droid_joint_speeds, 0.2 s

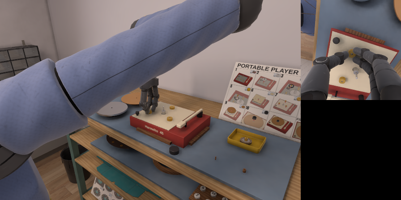R joints 114 28 -106 111 -77 18 159, 696 -64 90, 0 1 -100, 97 24 0, 10, tips 0 -17 176, 15 15 177, -15 16 177. Torso joints 569. Base. Camera 29 -657 506, 69 61 -39, 65 -76 -3

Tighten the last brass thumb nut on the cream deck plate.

[0.00, -0.01, 0.00, 0.00, -0.01, 0.01, 0.02, 1.00, 0.000, 0.000, 0.000, 0.000, 0.000, 0.000, 0.000, 0.000, 0.000, 0.000, 0.000, 0.000, 0.00]
